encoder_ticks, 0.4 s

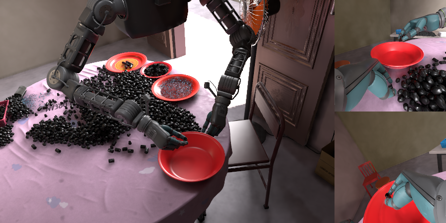R joints 2 49 -21 107 53 -23 61, 550 -218 113, 26 80 -54, 95 -31 0, 3, tips 15 35 124, 16 60 125, 7 45 65, -10 42 58. L joints 36 24 -66 88 51 -40 33, 483 -73 15, -25 -45 -86, -87 49 1, 8, tips 15 -30 124, 16 -63 126, 7 -43 75, -10 -40 66. Torso joints 331. Base. Camera 1154 -585 807, -70 36 -62, 52 85 -9
2067,2609,1804,3266,2653,1783,2737,3,15,35,124,16,60,125,7,45,65,-10,42,58,2462,2316,1298,3052,2633,1594,2421,8,15,-30,124,16,-63,126,7,-43,75,-10,-40,66,331,0,0,2048

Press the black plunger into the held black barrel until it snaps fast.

2067,2609,1804,3266,2653,1783,2737,0,15,40,122,16,54,124,7,45,65,-10,43,57,2462,2316,1298,3052,2632,1594,2422,0,15,-36,124,17,-54,126,7,-43,75,-10,-40,66,331,0,0,2048
